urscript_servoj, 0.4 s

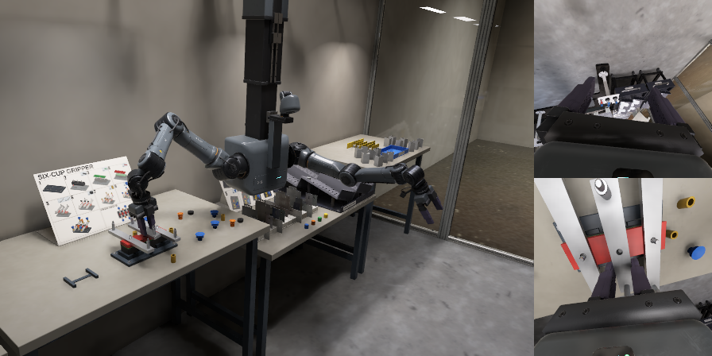R joints 21 135 -59 91 -66 50 59, 136 -707 955, -1 16 -99, -12 98 16, 29. L joints 78 8 -22 37 -17 -87 20, 807 308 978, 43 37 -83, -9 93 36, 94. Torso joints 250. Base. Camera 1464 -1425 1658, -67 68 -31, 70 71 5
servoj([0.3750, 2.3643, -1.0304, 1.5799, -1.1504, 0.8679, 1.0284]) # right
rq_move(175) # right
servoj([1.3625, 0.1396, -0.3874, 0.6468, -0.3041, -1.5266, 0.3542]) # left
rq_move(0) # left
set_torso([0.250])
set_base([0.000, 0.000, 0.0000])

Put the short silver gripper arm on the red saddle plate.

servoj([0.3823, 2.3503, -1.0389, 1.5818, -1.1424, 0.8505, 1.0357]) # right
rq_move(255) # right
servoj([1.3627, 0.1382, -0.3877, 0.6460, -0.3033, -1.5263, 0.3549]) # left
